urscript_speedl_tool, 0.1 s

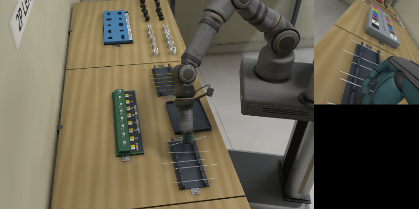R 108 809 813, 20 98 1, -22 5 -97, 0, tips 13 34 90, 16 42 92, 6 37 58. Base. Camera 1647, 0 63 78, 100 0 0

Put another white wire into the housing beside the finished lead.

speedl(in_tool([-0.008, 0.001, 0.045, 0.00, 0.00, 0.00]), a=5)
rq_move(255)
set_thumb([0.000, 0.000, 0.000])
set_index([0.000, 0.000, 0.000])
set_middle([0.000, 0.000, 0.000])
set_base([0.000, 0.000, 0.00])
